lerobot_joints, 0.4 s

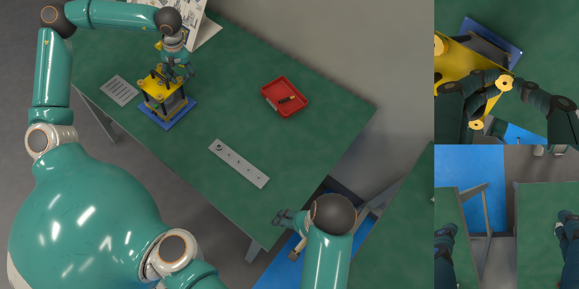R joints 115 127 -54 119 122 -108 -61, 322 -427 203, 1 1 -100, 0 100 1, 126, tips 0 -75 146, 12 74 147, -12 74 147. L joints 149 69 -100 99 -62 88 -6, 512 162 152, -1 -1 -100, 46 -89 0, 13, tips 0 15 144, 12 -16 145, -12 -14 145. Torso joints 320. Base. Camera 98 -376 968, 33 31 -89, 65 -76 -2
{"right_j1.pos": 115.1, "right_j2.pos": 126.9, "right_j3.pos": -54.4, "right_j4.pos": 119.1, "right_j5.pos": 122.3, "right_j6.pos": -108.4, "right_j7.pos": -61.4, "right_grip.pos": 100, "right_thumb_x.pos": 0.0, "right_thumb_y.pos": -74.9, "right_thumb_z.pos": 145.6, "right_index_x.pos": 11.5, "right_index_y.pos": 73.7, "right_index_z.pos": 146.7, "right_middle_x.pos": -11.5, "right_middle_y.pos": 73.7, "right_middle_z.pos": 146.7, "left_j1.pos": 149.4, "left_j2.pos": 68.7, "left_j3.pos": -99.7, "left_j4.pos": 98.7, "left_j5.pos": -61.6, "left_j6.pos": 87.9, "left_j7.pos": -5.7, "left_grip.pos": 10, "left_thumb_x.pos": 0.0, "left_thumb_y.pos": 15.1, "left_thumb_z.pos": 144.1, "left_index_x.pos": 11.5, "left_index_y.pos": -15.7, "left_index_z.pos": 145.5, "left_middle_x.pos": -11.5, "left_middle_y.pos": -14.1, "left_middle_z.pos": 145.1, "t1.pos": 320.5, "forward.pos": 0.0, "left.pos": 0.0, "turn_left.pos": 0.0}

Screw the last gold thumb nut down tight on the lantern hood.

{"right_j1.pos": 115.1, "right_j2.pos": 126.8, "right_j3.pos": -54.4, "right_j4.pos": 119.1, "right_j5.pos": 122.3, "right_j6.pos": -108.4, "right_j7.pos": -61.4, "right_grip.pos": 100, "right_thumb_x.pos": 0.0, "right_thumb_y.pos": -74.9, "right_thumb_z.pos": 145.6, "right_index_x.pos": 11.5, "right_index_y.pos": 73.6, "right_index_z.pos": 146.8, "right_middle_x.pos": -11.5, "right_middle_y.pos": 73.6, "right_middle_z.pos": 146.8, "left_j1.pos": 146.0, "left_j2.pos": 69.2, "left_j3.pos": -94.7, "left_j4.pos": 99.1, "left_j5.pos": -63.5, "left_j6.pos": 90.1, "left_j7.pos": -50.6, "left_grip.pos": 0, "left_thumb_x.pos": 0.0, "left_thumb_y.pos": 6.3, "left_thumb_z.pos": 141.1, "left_index_x.pos": 11.5, "left_index_y.pos": -7.2, "left_index_z.pos": 143.5, "left_middle_x.pos": -11.5, "left_middle_y.pos": -7.2, "left_middle_z.pos": 143.1, "t1.pos": 320.5, "forward.pos": 0.0, "left.pos": 0.0, "turn_left.pos": 0.0}
